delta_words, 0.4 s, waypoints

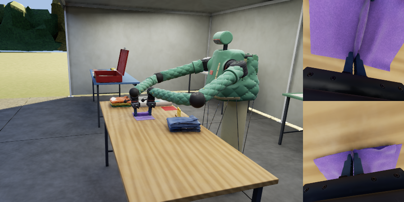R -126 628 1883, 7 100 2, -30 0 95, 5. L 0 629 1924, -7 100 -3, -30 1 95, 5. Base. Camera 644, 1 25 97, 100 -3 0

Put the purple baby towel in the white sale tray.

R left 2 up 153 away 13 tipnear 1 cw 15 open 2 L right 3 up 154 near 18 tipnear 1 cw 15 open 1 B500500500
